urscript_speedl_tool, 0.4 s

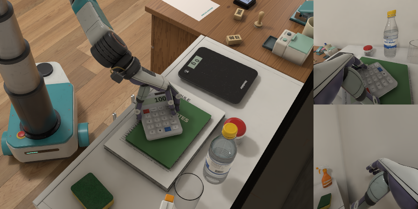R -464 537 417, 71 65 -27, -6 -34 -94, 93, tips 15 -10 122, 21 103 119, 4 105 123, -13 105 119, -28 101 98. L 29 756 565, 14 90 -42, -98 7 -17, 87, tips 15 8 122, 21 -88 123, 3 -101 123, -12 -100 119, -28 -99 100. Camera 821, 2 79 62, 100 -3 0

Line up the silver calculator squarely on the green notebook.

speedl(in_tool([-0.001, -0.003, -0.003, -0.01, 0.00, 0.01]), a=5) # right
rq_move(0) # right
set_thumb([0.000, 0.000, 0.000]) # right
set_index([0.000, 0.000, 0.000]) # right
set_middle([0.000, 0.000, 0.000]) # right
set_ring([0.000, 0.000, 0.000]) # right
set_little([0.000, 0.000, 0.000]) # right
speedl(in_tool([0.016, -0.012, 0.006, -0.26, 0.04, 0.53]), a=5) # left
rq_move(56) # left
set_thumb([0.000, 0.000, 0.000]) # left
set_index([0.000, -0.005, -0.001]) # left
set_middle([0.000, 0.000, 0.000]) # left
set_ring([0.000, 0.000, 0.000]) # left
set_little([-0.003, -0.012, -0.007]) # left
